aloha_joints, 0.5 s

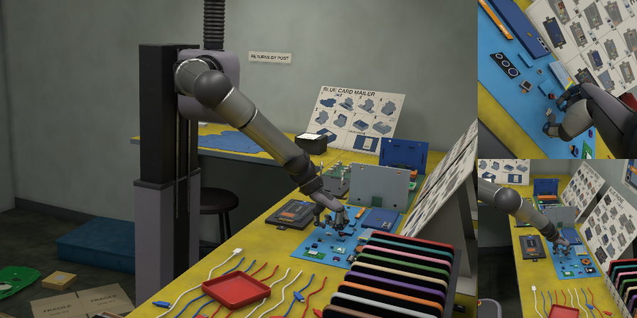R joints 96 54 47 105 32 36 -94, 510 -191 19, 0 0 -100, 100 7 0, 12, tips 15 22 91, 14 57 92, 5 37 62, -8 34 55. Torso joints 809. Base. Camera 831 -1435 515, -42 88 -24, 90 44 4
[1.667, 0.938, 0.812, 1.831, 0.556, 0.628, -1.633, 0.15, 0.015, 0.022, 0.091, 0.014, 0.057, 0.092, 0.005, 0.037, 0.062, -0.008, 0.034, 0.055, 0.809, 0.000, 0.000, 0.000]

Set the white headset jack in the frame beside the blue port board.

[1.644, 0.928, 0.812, 1.812, 0.532, 0.606, -1.626, 0.16, 0.015, 0.022, 0.091, 0.014, 0.057, 0.092, 0.005, 0.037, 0.062, -0.008, 0.034, 0.055, 0.809, 0.000, 0.000, 0.000]
